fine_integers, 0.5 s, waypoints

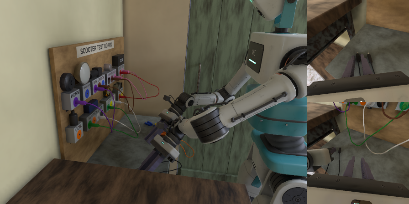R 537 -15 810, 60 45 -66, 47 -87 -17, 24. L 531 175 757, 58 46 -68, 61 -79 -1, 23. Base. Camera 372 908 1320, 15 -93 -33, -98 -17 3
53680,-1515,81028,-25291,-5336,-10539,2400,53108,17523,75701,-25119,-8583,-11019,2295,0,0,0

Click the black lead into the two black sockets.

53678,-1513,81025,-25289,-5336,-10538,2400,53113,17508,75727,-25131,-8585,-11019,0,23,-2,-1
